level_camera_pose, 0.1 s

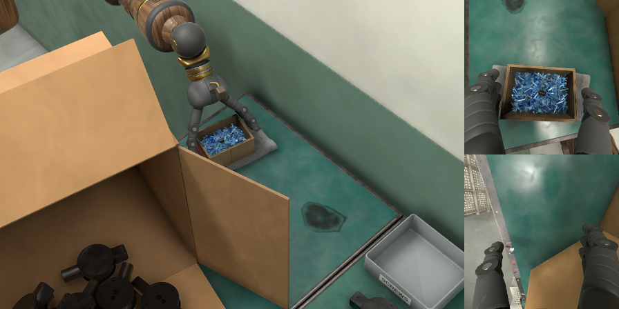R -650 1346 514, 0 100 0, 75 0 66, 126, tips 0 -75 145, 23 74 147, 0 74 147, -23 74 147. L -96 1354 1116, 27 81 -52, -88 0 -47, 126, tips 0 78 143, 23 -76 146, 0 -76 146, -23 -79 145. Camera 2166, -4 79 62, 100 6 0
R338837379500600500575500566126t500500500i500500500m500500500r500500500 L476839529527581448412500453126t500500500i500500500m500500500r500500500

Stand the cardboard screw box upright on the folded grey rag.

L475833530525584451412500453126t500501500r500503501
